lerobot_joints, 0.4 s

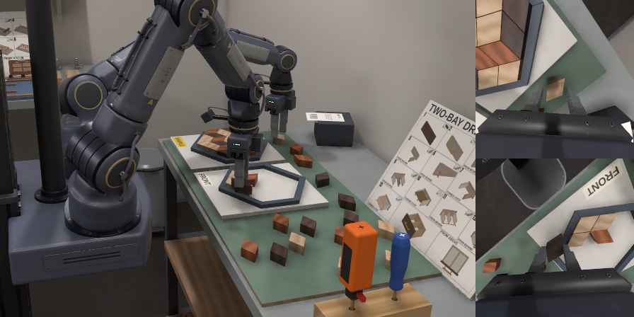R joints -27 32 -3 112 -23 47 74, 394 -73 90, 0 0 -100, 54 84 0, 33. L joints 12 61 7 46 -27 72 -49, 648 320 48, 0 0 -100, 75 66 0, 46. Torso joints 541. Base. Camera -65 -1374 707, 30 87 -38, 95 -32 3
{"right_j1.pos": -26.8, "right_j2.pos": 32.3, "right_j3.pos": -3.4, "right_j4.pos": 111.8, "right_j5.pos": -23.2, "right_j6.pos": 46.7, "right_j7.pos": 73.8, "right_grip.pos": 30, "left_j1.pos": 12.0, "left_j2.pos": 60.6, "left_j3.pos": 6.9, "left_j4.pos": 45.8, "left_j5.pos": -27.3, "left_j6.pos": 72.4, "left_j7.pos": -49.3, "left_grip.pos": 42, "t1.pos": 540.7, "forward.pos": 0.0, "left.pos": 0.0, "turn_left.pos": 0.0}

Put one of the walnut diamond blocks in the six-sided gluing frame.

{"right_j1.pos": -29.2, "right_j2.pos": 42.6, "right_j3.pos": 2.3, "right_j4.pos": 98.0, "right_j5.pos": -23.5, "right_j6.pos": 52.5, "right_j7.pos": 63.9, "right_grip.pos": 25, "left_j1.pos": 12.0, "left_j2.pos": 60.6, "left_j3.pos": 6.9, "left_j4.pos": 45.8, "left_j5.pos": -27.3, "left_j6.pos": 72.4, "left_j7.pos": -49.3, "left_grip.pos": 42, "t1.pos": 540.7, "forward.pos": -0.1, "left.pos": 0.0, "turn_left.pos": 0.0}
